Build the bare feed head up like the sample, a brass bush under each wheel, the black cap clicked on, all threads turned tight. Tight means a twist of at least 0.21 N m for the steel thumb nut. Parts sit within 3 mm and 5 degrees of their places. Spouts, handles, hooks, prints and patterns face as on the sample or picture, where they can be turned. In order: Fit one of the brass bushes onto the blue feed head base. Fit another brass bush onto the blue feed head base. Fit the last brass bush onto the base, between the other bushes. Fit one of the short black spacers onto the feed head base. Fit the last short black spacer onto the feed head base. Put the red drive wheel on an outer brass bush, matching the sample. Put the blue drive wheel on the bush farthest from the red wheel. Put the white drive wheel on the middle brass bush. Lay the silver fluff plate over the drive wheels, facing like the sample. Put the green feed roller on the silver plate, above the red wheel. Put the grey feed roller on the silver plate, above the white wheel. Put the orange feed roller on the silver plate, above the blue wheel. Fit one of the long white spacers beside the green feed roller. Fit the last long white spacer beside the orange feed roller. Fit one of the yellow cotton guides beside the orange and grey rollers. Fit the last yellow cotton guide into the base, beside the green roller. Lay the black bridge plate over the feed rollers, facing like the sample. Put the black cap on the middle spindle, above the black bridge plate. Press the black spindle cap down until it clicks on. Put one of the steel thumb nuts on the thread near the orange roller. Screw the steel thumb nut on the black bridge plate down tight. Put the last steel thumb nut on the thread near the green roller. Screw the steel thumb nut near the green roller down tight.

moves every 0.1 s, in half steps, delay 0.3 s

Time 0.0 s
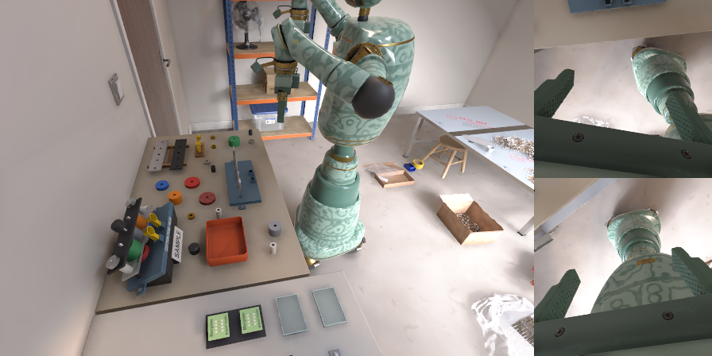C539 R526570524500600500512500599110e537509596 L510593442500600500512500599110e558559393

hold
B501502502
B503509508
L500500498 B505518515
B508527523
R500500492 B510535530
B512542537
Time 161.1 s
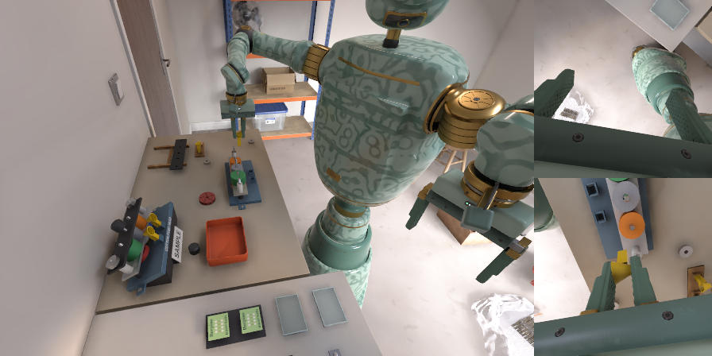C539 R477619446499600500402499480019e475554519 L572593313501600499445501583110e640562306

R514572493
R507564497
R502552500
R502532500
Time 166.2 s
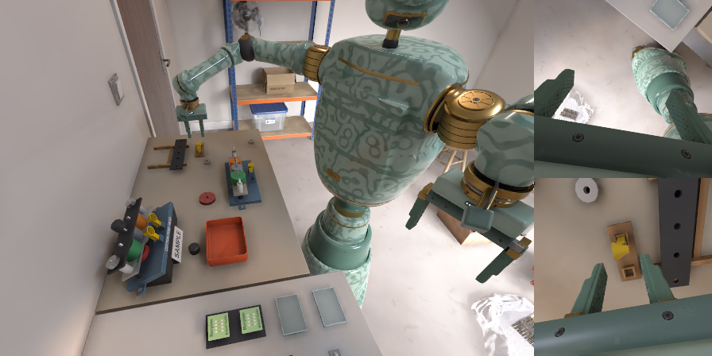C539 R425637480500600500402500479041e478563525 L572593313500600499445501583110e640563306

R504540493
R503538497
R502530500
R502520502
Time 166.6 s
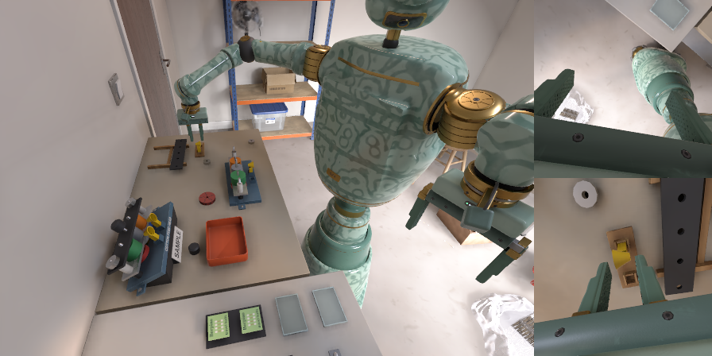C539 R425643479500600499402500480030e478565524 L572593313500600499445501583110e640563306

hold
hold
hold
R500500500500500500479
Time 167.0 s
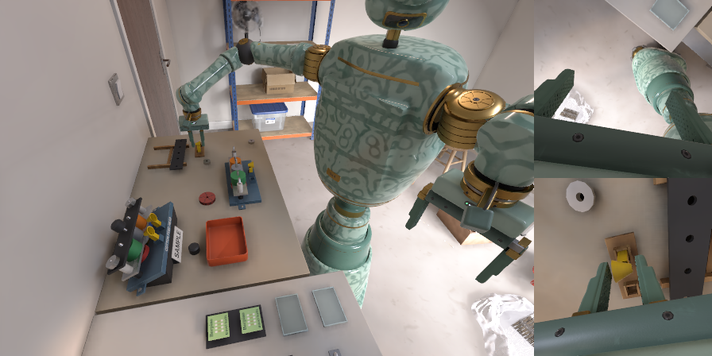C539 R425648479500600499402500480030e477566523 L572593313500600499445501583110e640563306

hold
hold
hold
R500488500
R500470500
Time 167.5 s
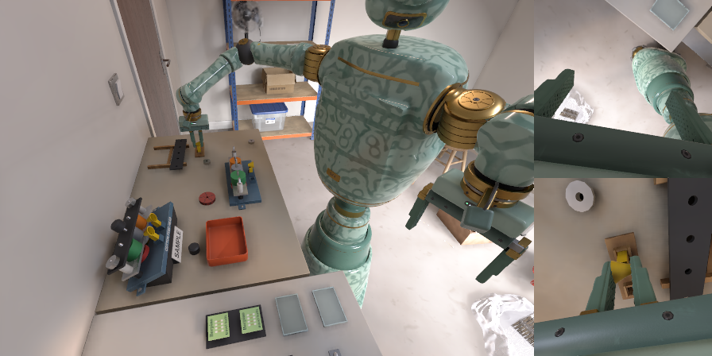C539 R425648479500600499402500480019e477566523 L572593313500600499445501583110e640563306

R515458489
R537452469
R558454451
R570460441e503482505
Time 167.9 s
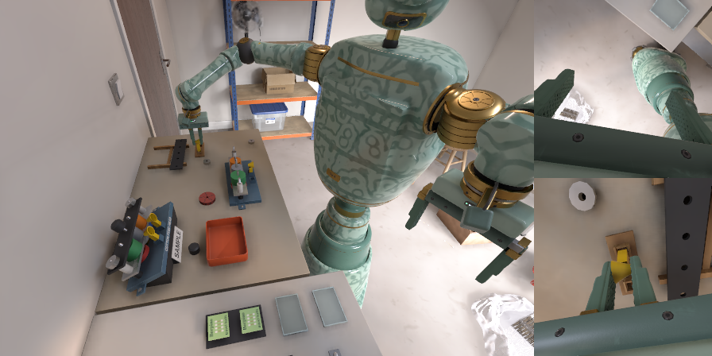C539 R426642478499600499402499480019e478565525 L572593313501600499445501583110e640563306

R577464437
R578464433
R580466433
R580466433
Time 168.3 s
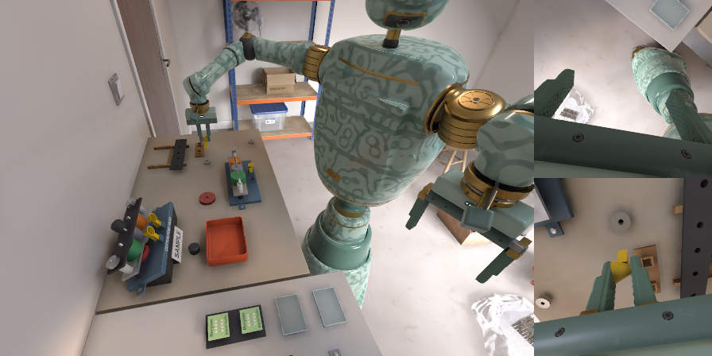C539 R440634467499600500402499480019e479562526 L572593313501600499445501583110e640562306

R579466435
R577466435e475474462
R580466433e477468454
R580466433498502500500e475466446
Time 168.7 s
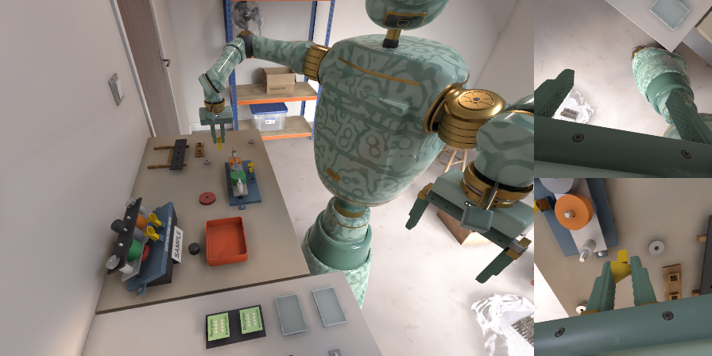C539 R457626453499600500402499480019e476559522 L572593313501600499445501583110e640562306

R577472435
R575486436
R565512446
R550542459
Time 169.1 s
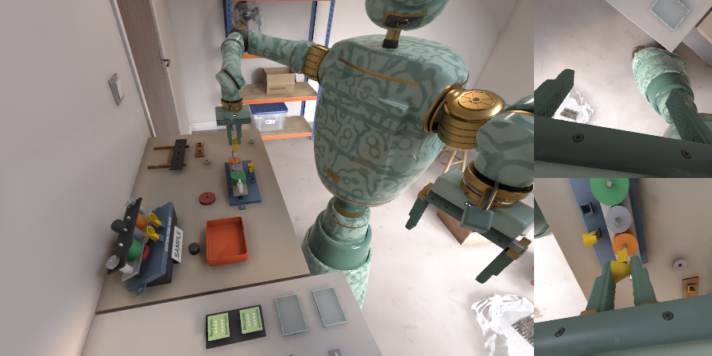C539 R474620439499600500402499480019e471552510 L572593313500600499445501583110e640562306

R532562476
R517570489
R507566497
R502556500
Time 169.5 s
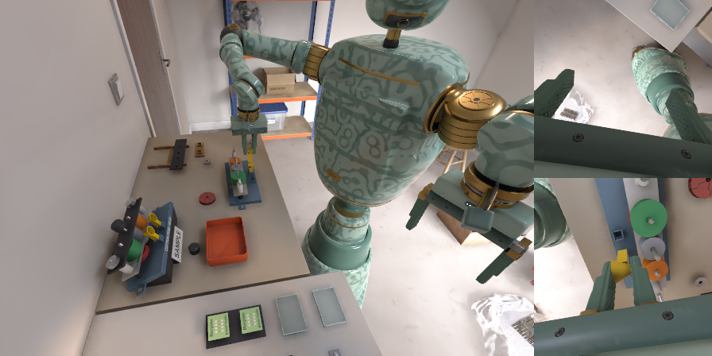C539 R485627430499600500402499480019e466553497 L572593313501600499445501584110e640563306

R500538500
R500520500
R500508502
R500504502
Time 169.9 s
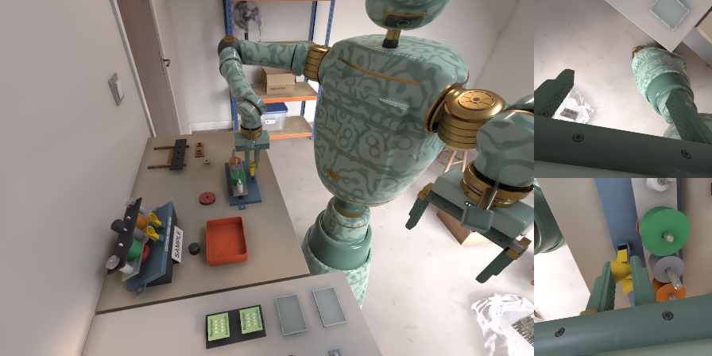C539 R485639429500600499402500481019e465560495 L572593313500600499445501583110e640563306

hold
hold
hold
R502508502502498500500
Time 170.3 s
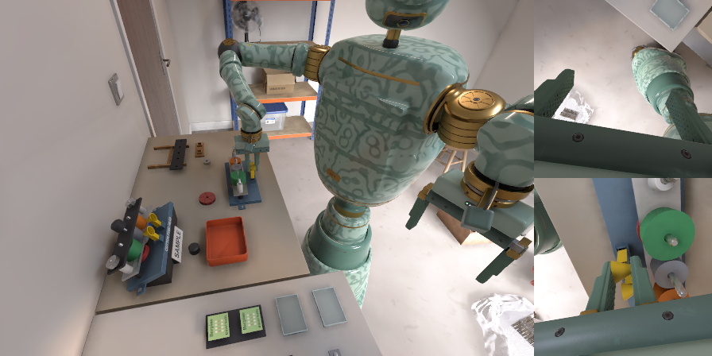C539 R485640429500600499402499481019e465561495 L572593313500600499445501583110e640562306

R502516502
R502520502
R502518502
R502518500
R500518500
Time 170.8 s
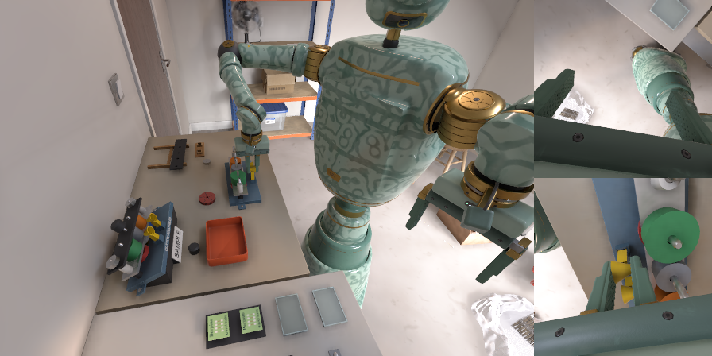C539 R485643430499600500402500480019e465563494 L572593313500600499445501583110e640562306

R500520500
R502520500
hold
hold
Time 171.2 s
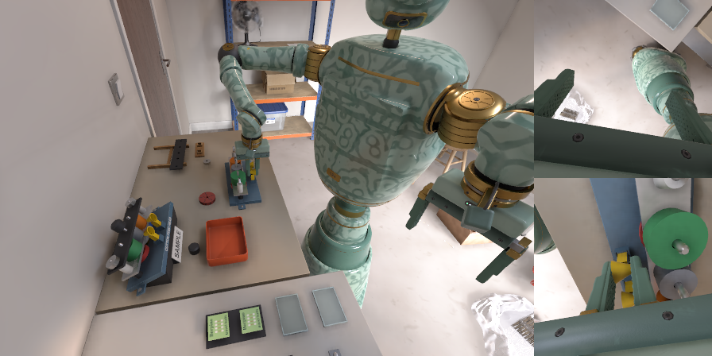C539 R485646430499600500402499480019e465564494 L572593313500600499445501584110e640562306

hold
R502510500
R502502500500500498515
hold
hold
